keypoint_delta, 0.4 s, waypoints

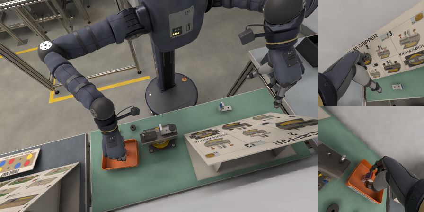R -197 607 94, -7 100 -3, 21 -2 -98, 20, tips 15 23 124, 15 71 125, 7 43 74, -10 40 66, -22 39 60. L 291 411 242, 0 100 0, -42 0 91, 72, tips 15 12 123, 15 -105 124, 6 -43 75, -10 -40 68, -22 -39 63. Camera 668, -8 90 44, 100 8 0

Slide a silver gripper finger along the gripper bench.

R496474505500499496498499505t500500500i501500500m500500500r500500500l500500499 L491531509509499479490499520t500484501i500517501m500500500r500500498l501500497
